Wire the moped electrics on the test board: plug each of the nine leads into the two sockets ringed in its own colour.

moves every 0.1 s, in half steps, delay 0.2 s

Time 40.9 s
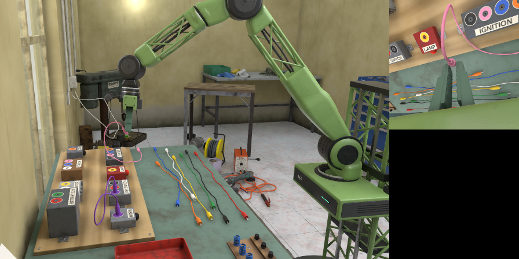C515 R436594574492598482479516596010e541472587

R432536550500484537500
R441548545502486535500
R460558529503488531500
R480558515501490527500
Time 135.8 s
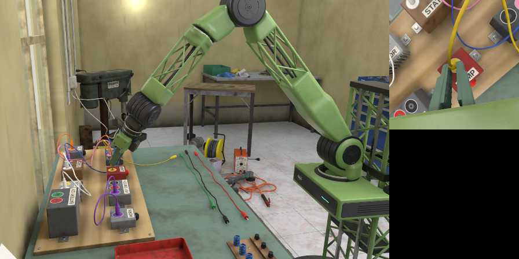C515 R428615546451586513525500597010e537478560

R497522500
R496524502
R496530502
R496526502
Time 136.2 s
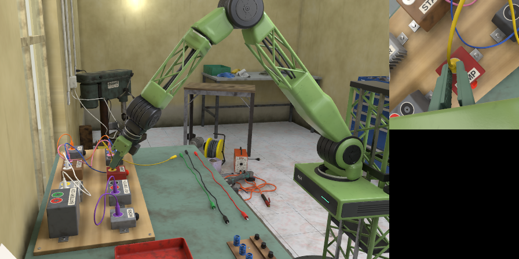C515 R428618546451586513525500597010e535479560

hold
R499516502
R500502500
R502496501
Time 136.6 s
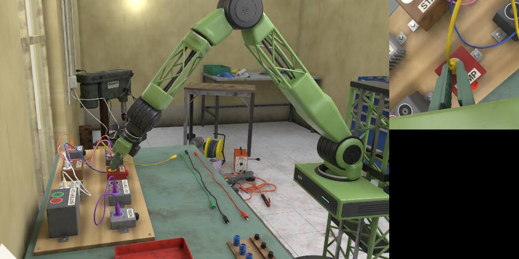C515 R428619546450586513525500597010e535480559

hold
hold
R502496501500500500511
hold
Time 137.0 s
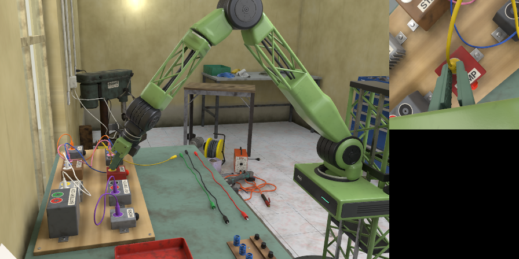C515 R428619546451586513525500597010e535480560

hold
hold
R501498498
R504494498
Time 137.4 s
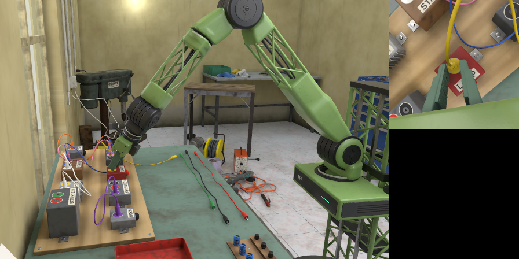C515 R428618547451586512525500597021e535480560

R507488498
R511478496500500497500
R517468496501498496500
R524460496503494490500
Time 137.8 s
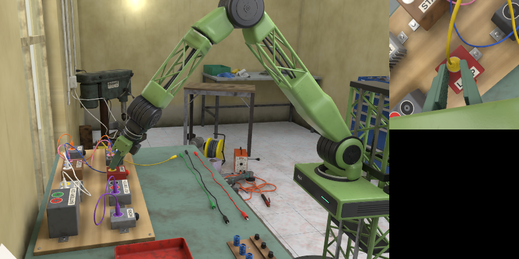C515 R429617546451586513525500597022e536479560

R531458500507490482500
R537462512509486476500
R542468525510484472500
R543478536510482469500
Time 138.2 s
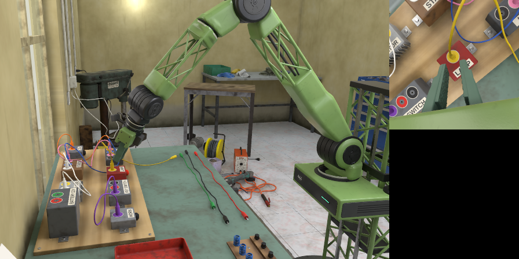C515 R433609546457589513521496598022e542474561

R545482543510482469500
R543488549510482469500
R541492550511482468500
R541496550511482468500
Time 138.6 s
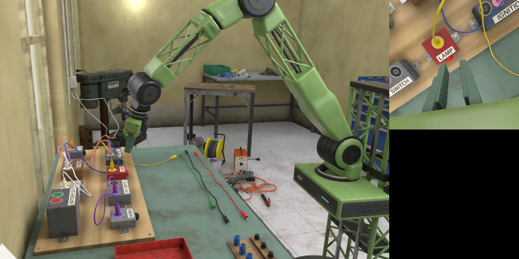C515 R443604553475596516506485599021e546470565

R542496553511482468500
R540498555511482468500
R539500553513482469500
R539502553513482469500
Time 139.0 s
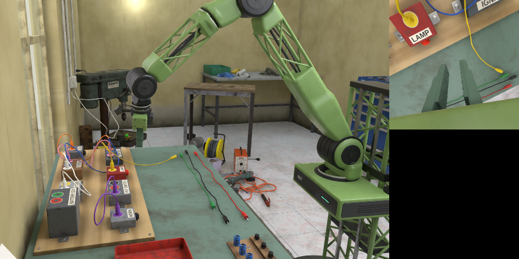C515 R452602564495598521488478597022e545470569

R537500555511482468500
R536502554511482468500
R536504554513482469500
R536506554512482471500
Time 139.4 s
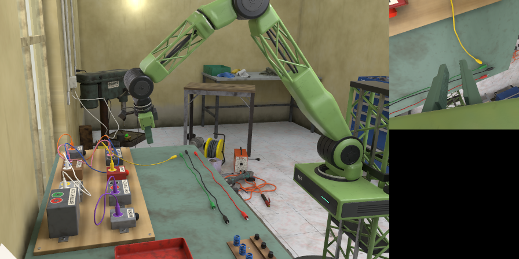C515 R460602575514594530469475592022e542472572

R536508554510482469523
R536508554511482468500
R534510552513482469500
R534512552513482469500
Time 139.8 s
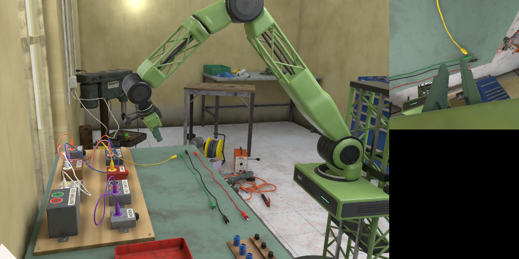C515 R468603587529587540452477585022e538475575

R532516553513482469500
R530520551513482469500
R530522548510482469500
R528528544510482469500
